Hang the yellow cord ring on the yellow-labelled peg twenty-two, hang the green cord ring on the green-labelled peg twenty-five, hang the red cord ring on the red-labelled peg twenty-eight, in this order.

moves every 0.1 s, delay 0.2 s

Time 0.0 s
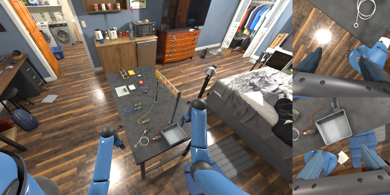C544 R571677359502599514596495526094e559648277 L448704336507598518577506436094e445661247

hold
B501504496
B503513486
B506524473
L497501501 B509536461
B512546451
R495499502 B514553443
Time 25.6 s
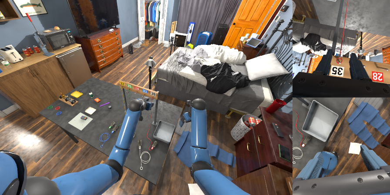C544 R571677359502599514596495526094e559648277 L504654388535564568411500546044e458652281

L504500508
L508500516
L510499519
L509499518
L507500514
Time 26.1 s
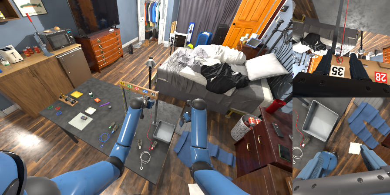C544 R571677359502599514596495526094e559648277 L506654394535564568411500546044e460650285

L505499510
L503499505
L501499500
hold
L500500499500500500470
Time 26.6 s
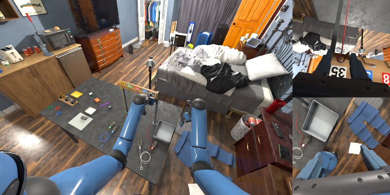C544 R571677359502599514596495526094e559648277 L509654398535564568411500546044e462647289

L500500500
hold
hold
hold
hold
hold
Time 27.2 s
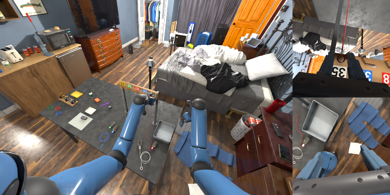C544 R571677359502599514596495526094e559648277 L509654398535564568411500546021e462647289

hold
L500500500500500500494
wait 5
L499498498
L498496496
L495495491
L492496485
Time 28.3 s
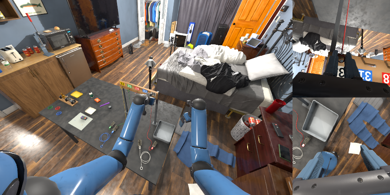C544 R571677359502599514596495526094e559648277 L509653398535564568411500546019e462648289

L490496480
L487496478
L482497484
L476499494
L469501504
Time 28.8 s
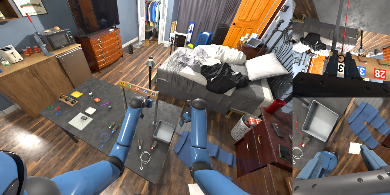C544 R571677359502599514596495526094e559648277 L503651389535564569411500546019e458652282

L465500511
L464500515
L465500517
L466499519501499500500
L469499521
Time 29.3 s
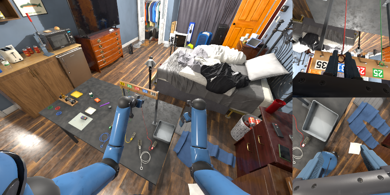C544 R571677359502599514596495526094e559648277 L485651393535564568411500546019e451652284

L477499521
L486499519
L493500511
hold
hold
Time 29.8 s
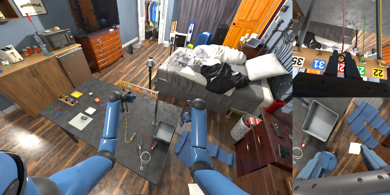C544 R571677359502599514596495526094e559648277 L473651404535563569411500545019e448648291

hold
hold
hold
hold
L503500506
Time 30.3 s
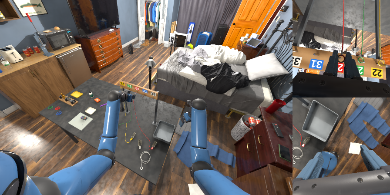C544 R571677359502599514596495526094e559648277 L472651404535563569411500545019e448648291

L507501511
L508501513
L507502513
L507502514
L507502513
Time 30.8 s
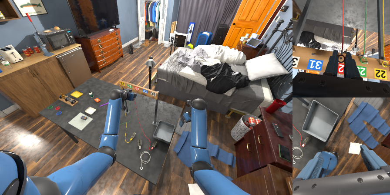C544 R571677359502599514596495526094e559648277 L475652409535563569411500545019e449646295

L505502509
L502503505
L501502502
hold
hold
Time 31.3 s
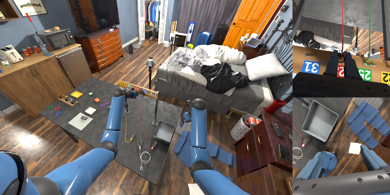C544 R571677359502599514596495526094e559648277 L478654414535563569411500545019e450643298

hold
L499500500500501499525
hold
L500499499500500500500
hold
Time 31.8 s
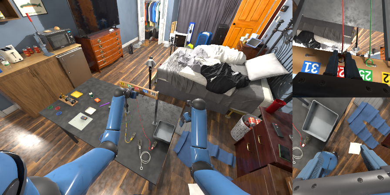C544 R571677359502599514596495526094e559648277 L478654414536563569411500546019e450643298

hold
hold
L499500498
L496500492
L491499484499500501512
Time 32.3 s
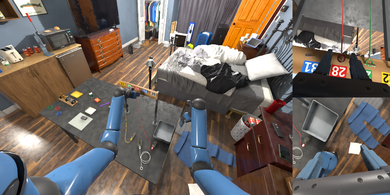C544 R571677359502599514596495526094e559648277 L478654414536563569411500546044e450644298

L486500473498500501500
L483500465498500501536
L480500459497500501500
L479500459497500501540
L482500465498500501529
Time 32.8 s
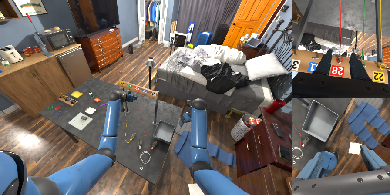C544 R571677359502599514596495526094e559648277 L471654400534565567411500546058e447650287

L487500475498500501500
L493501488
L498501497
hold
hold
